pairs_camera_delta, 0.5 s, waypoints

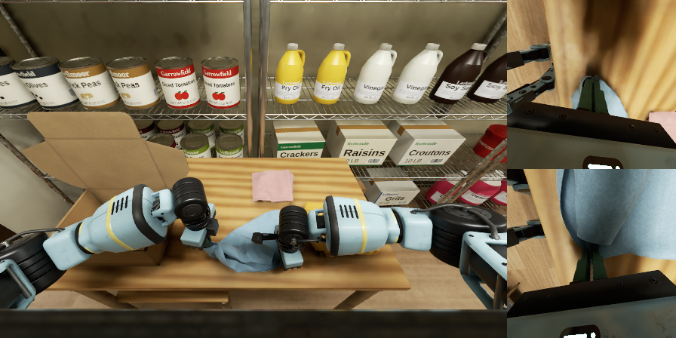R 93 282 609, -1 72 70, -17 -69 70, 7. L -138 214 573, 1 72 70, 18 -69 71, 2. Base. Head 0 44. Camera 1439, 0 -72 -69

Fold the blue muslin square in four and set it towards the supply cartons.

R: position x=+0 y=-1 z=-1 grip=-3 | L: position x=+0 y=+0 z=+0 grip=+1 | head pan=+0.0 tilt=-0.1
